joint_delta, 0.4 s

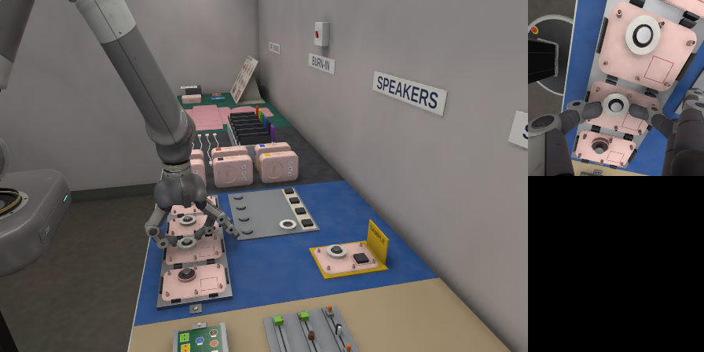R joints -35 23 -23 138 18 26 -28, 402 77 829, 0 0 -100, 98 20 0, 40, tips 0 -33 158, 30 117 164, 0 31 160, -30 110 168. Torso joints 730. Base. Camera 419 -644 1307, 22 89 -41, 97 -25 -2

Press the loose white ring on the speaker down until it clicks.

R497498497500496503503501t500501500i500509492m500500500r500512491 B500500500
